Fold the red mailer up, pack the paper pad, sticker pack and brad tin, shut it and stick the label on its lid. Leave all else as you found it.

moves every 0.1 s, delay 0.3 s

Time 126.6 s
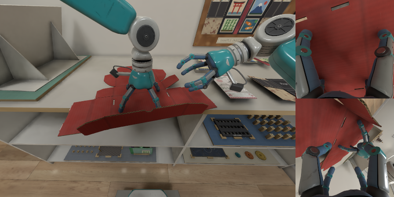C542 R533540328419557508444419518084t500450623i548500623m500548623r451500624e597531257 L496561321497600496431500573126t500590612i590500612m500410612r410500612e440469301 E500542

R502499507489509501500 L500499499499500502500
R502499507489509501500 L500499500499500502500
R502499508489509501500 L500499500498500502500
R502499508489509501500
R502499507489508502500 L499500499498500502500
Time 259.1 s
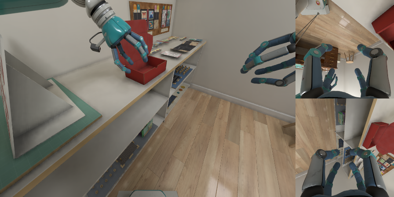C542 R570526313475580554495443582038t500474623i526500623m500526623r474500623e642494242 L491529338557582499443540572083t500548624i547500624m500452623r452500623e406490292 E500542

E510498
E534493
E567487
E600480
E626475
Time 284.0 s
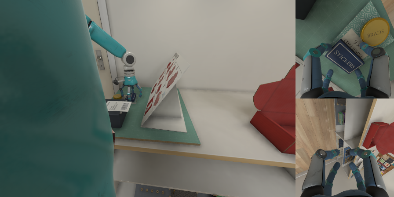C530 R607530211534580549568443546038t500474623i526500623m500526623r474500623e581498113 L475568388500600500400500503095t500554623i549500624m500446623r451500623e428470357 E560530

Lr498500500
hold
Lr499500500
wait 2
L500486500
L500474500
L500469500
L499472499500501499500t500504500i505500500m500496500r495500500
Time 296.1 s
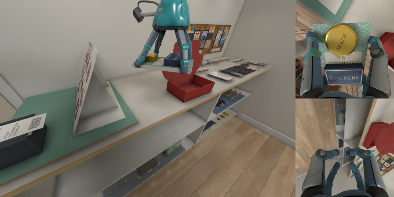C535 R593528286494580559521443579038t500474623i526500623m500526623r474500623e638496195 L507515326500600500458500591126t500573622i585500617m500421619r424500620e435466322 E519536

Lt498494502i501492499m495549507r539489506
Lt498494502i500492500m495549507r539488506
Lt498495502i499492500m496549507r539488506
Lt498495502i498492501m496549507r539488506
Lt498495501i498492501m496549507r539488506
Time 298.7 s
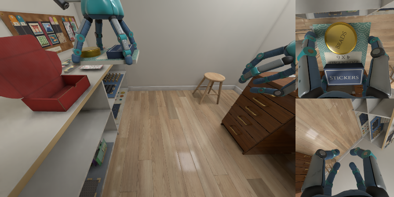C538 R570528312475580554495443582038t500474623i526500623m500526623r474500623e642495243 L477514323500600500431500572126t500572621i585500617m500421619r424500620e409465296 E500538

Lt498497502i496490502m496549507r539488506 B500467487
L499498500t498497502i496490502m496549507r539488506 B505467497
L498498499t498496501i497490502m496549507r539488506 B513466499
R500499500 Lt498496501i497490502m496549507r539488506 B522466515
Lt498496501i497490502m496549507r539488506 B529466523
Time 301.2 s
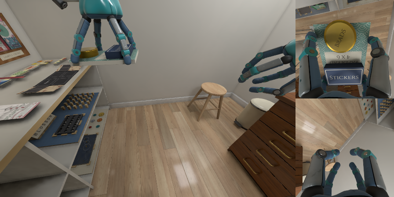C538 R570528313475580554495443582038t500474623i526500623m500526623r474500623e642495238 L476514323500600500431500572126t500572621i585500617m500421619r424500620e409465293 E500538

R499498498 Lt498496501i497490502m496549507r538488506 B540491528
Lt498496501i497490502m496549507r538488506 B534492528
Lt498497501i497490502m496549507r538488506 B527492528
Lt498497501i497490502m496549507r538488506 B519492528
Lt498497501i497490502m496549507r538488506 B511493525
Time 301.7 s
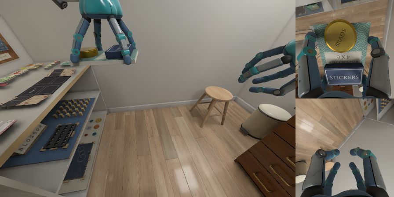C538 R570528313475580554495443582038t500474623i526500623m500526623r474500623e642495240 L476514323500600500431500572126t500572621i585500617m500421619r424500620e409465295 E500538

Lt498497501i497490502m496549507r538488506 B505493518
Lt498497502i497490502m496549507r538488506 B501494512
R501499498 L501498499t498496502i497490502m496549507r538488506 B500495513
Lt498496501i497490501m496549507r538488506 B501495517
Lt498497501i497490501m496549507r538488506 B501496523
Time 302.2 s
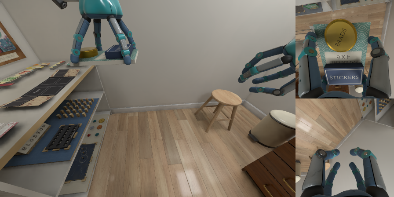C538 R570527313475580554495443582038t500474623i526500623m500526623r474500623e642495241 L476514323500600500431500572126t500572621i585500617m500421619r424500620e409465297 E500538

R499499500 L499498499t498497501i498490501m496549507r538488506 B500497530
Lt498497501i498490502m496549507r538488506 B500498535
Lt498496501i498490502m496549507r538488506 B500499540
Lt498497501i497490502m496549507r538488506 B500500546
Lt498497501i498490501m496549507r538488506 B501501552
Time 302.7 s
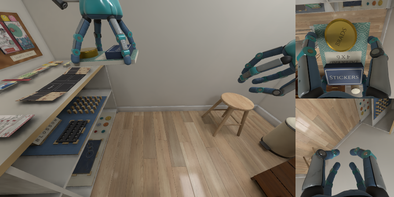C538 R570528313475580554495443582038t500474623i526500623m500526623r474500623e642495240 L476514323500600500431500572126t500572622i584500617m500421619r424500620e410465298 E500538

Lt498497501i498490501m496549507r539488506 B501503557
Lt498497501i498490501m496549507r539488506 B501504562
L499498500t498497501i498490501m496549507r539488506 B501506566
R499498501 Lt498497501i498490501m496549507r539488506 B501508570
Lt498496501i498490501m496549507r539488506 B500510573
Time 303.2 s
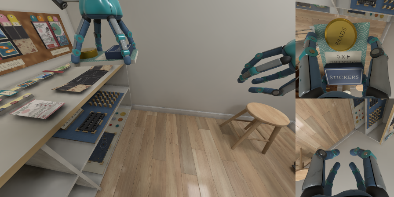C538 R570528313475580554495443582038t500474623i526500623m500526623r474500623e642495239 L476514323500600500431500572126t500572622i584500618m500421619r424500620e411465299 E500538

Lt498496501i498490501m496549507r539488506 B500513575
L500498499t498497501i498490501m496549507r539488506 B501515578
R500499499 Lt498497501i498490501m496549507r539488506 B502518580
Lt498497501i498490501m496549507r539488506 B502520581
Lt498497501i498490501m496549507r539488506 B503522583
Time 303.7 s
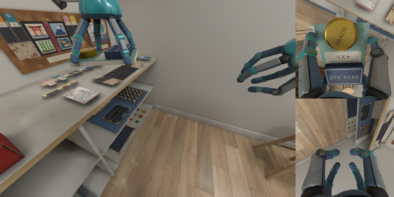C538 R570527313475580554495443582038t500474623i526500623m500526623r474500623e642495238 L476514323500600500431500572126t500572622i584500617m500421619r424500620e411465300 E500538

Lt498497501i498490501m496549507r539488506 B503525582
Lt498497501i498490501m496549507r539488506 B504528576
Lt498497501i498490501m496549507r539488506 B504530572
Lt498497501i498490501m496549507r539488506 B503533572
R499499500 Lt498497501i498490501m496549507r539488506 B502536565
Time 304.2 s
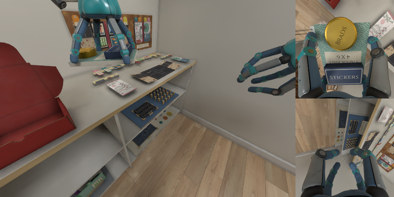C538 R570528313475580554495443582038t500474623i526500623m500526623r474500623e642495238 L476514323500600500431500572126t500572622i584500617m500421619r424500620e411465299 E500538

Lt498496501i498490501m496549507r539488506 B502538567
Lt498496501i498490501m496549507r539488506 B502541567
Lt498497501i498490501m496549507r539488506 B502543561
Lt498497501i498490501m496549507r539488506 B501545555
Lt498497501i498490501m496549507r539488506 B501548549
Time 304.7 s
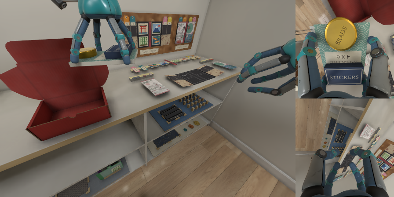C538 R569528313475580554495443582038t500474623i526500623m500526623r474500623e642495238 L476514323500600500431500572126t500572622i584500617m500421619r424500620e411465299 E500538

Lt498497501i498490501m496549507r539488506 B500551545
R500499500 Lt498497501i498490501m496549507r539488506 B500553542
Lt498497501i498490501m496549507r539488506 B499555538
Lt498497501i498490501m496549507r539488506 B499557533
Lt498497501i498490501m496549507r539488506 B498559527
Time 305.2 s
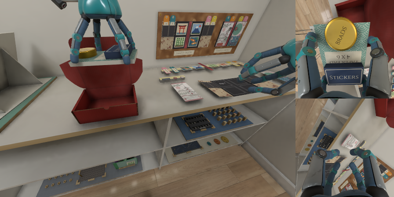C538 R569528313475580554495443582038t500474623i526500623m500526623r474500623e642495239 L476514323500600500431500572126t500572622i584500617m500421619r424500620e411465299 E500538

Lt498497501i499490501m496549507r539488506 B498561522
Lt498497501i498490501m496549507r539488506 B497562519
Lt498497501i498490501m495549507r539488506 B497564513
Lt498497501i498490501m495549507r539488506 B497565507
R501498497 Lt498497501i499490501m495549507r539488506 B496566510
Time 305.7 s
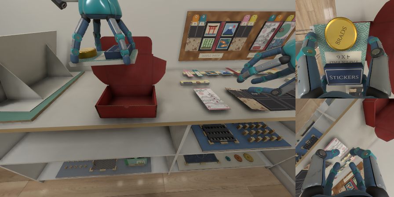C538 R569528313475580554495443582038t500474623i526500623m500526623r474500623e642495240 L475514323500600500431500572126t500572622i584500617m500421619r424500620e410465298 E500538

Lt498497501i499490501m495549507r539488506 B496566510
Lt498497501i498490501m495549507r539488506 B496565515
Lt498497501i498490501m495549507r539488506
Lt498497501i498490501m495549507r539488506
Lt498497501i499490501m495549507r539488506
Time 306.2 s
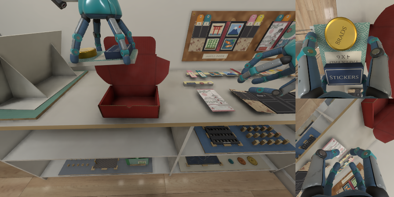C538 R570528313475580554495443582038t500474623i526500623m500526623r474500623e642495241 L476514323500600500431500572126t500572622i584500617m500421619r424500620e409465297 E500538

Lt498497501i499490501m495549507r539488506
Lt498497501i498490501m495549507r539488506
Lt498497501i498490501m495549507r539488506
Lt498497501i499490501m495549507r539488506
Lt498497501i499490501m495549507r539488506
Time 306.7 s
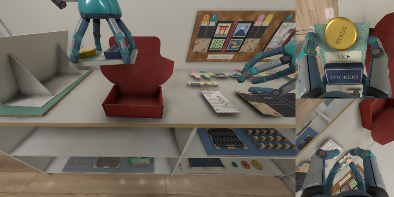C538 R570528313475580554495443582038t500474623i526500623m500526623r474500623e642495242 L475514323500600500431500572126t500572622i584500617m500421619r424500620e409465297 E500538

Lt498497501i499490501m495549507r539488506
Lt498497501i499490501m495549507r539488506 B500500500
R500502499e500505500 L500501499t498497501i499490501m495549507r539488506e500508500
R499509498e499514499 L499508499t498497501i499490501m495549507r539488506e500521500
R500518499e498522498 L501517497t498497501i499490500m495549507r539488506e502532501
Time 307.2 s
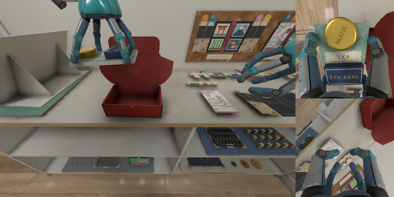C538 R570528313475580554495443582038t500474623i526500623m500526623r474500623e642495242 L476514323500600500431500572126t500572622i584500618m500421619r424500620e409465297 E500538

R501523499e498525497 L501523499t498497501i499490500m495549507r539488506e502535500
R501522499e499524498 L501522500t498497501i499490500m495549507r539488506e502532500
R501519499e500523499 L501519500t498497501i499490500m495549507r539488506e502529501
R500517499e500523500 L500516499t498497501i499490501m495549507r539488506e502528501
R500513498e500521502 L500512499t498497501i499490501m495549507r539488506e502525501
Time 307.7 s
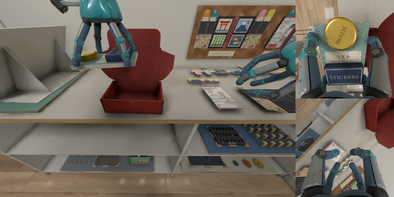C538 R570530312475580554495443582038t500474623i526500623m500526623r474500623e641496241 L476516323500600500431500572126t500572622i584500618m500421619r424500620e409470297 E500538

Re500512502 Lt498497501i499490501m495549507r539488506e503515500
Lt498497501i499490500m495549507r539488506
Lt498497501i499490500m495549507r539488506
L500499498t498497501i499490500m495549507r539488506
Lt498497501i499490501m495549507r539488506
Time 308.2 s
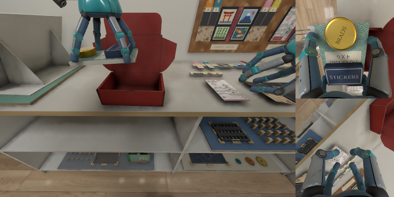C538 R570527312475580554495443582038t500474623i526500623m500526623r474500623e641498241 L476513323500600500431500572126t500572622i584500618m500421619r424500620e410474297 E500538

R500499500 L501499500t498497501i499490501m495549507r539488506
L503501504500501502500t498497501i499490501m495549507r539488506e505493502
L507505509500501503500t498497501i499490500m495549507r539488506e510487504
L512509516500500503500t498497501i499490500m495549507r539488506
L515513521501500503500t498497501i500490500m495549507r539488506
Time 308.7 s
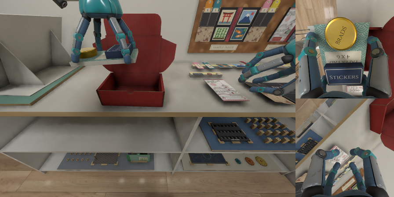C538 R570527312475580554495443582038t500474623i526500623m500526623r474500623e641498241 L476514323500600500431500572126t500572622i584500618m500421619r424500620e411474297 E500538

R499499500 L517517524501501503500t498497501i500490501m495549507r539488506
L518520524t498497501i499490501m495549507r539488506
L515522521500501501500t498494501i486500507m495548507r537485505
L511523517t498493502i491502505m495548507r538484505
L508523510t498493502i493502504m494548507r538484505
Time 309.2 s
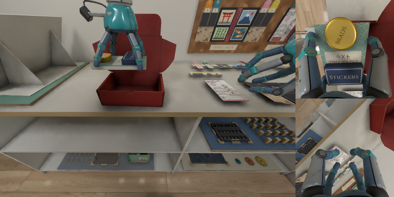C538 R569527313475580554495443582038t500474623i526500623m500526623r474500623e641498242 L483522334494600500432496573126t500572622i584500617m500421619r424500620e421472300 E500538

L505524505t500487503i492500504m500535507r535500508
L502524502m500535506
L499525500m500534507r535500508
L499525499t500501500i502500499m500529506r530500507
L500523499t500517497m500505503r505500504
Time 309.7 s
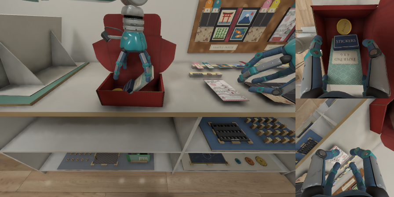C538 R569527313475580554495443582038t500474623i526500623m500526623r474500623e641498242 L488535341494600499432496574123t500560625i573500624m500423620r423500619e432478300 E500538

L500513499i503500498m500506504r506500504
Lm500508505r508500505
R500498499 Lt500504499m500510505r510500505
L500499499m500511506r511500506
L500510500m500512505r512500505
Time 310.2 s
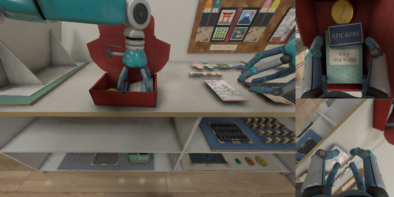C538 R569527313475580554495443582038t500474623i526500623m500526623r474500623e641498242 L488546341494600500432496574126t500570623i572500624m500421620r421500620e434484298 E500538

R500498498 L500525500m500514506r513500506
L500527500501500499500m500515506r513500505
L500517500m500502500r501500500
L500511499501500499500m500498498r496500498
L500513499m500498498r495500497
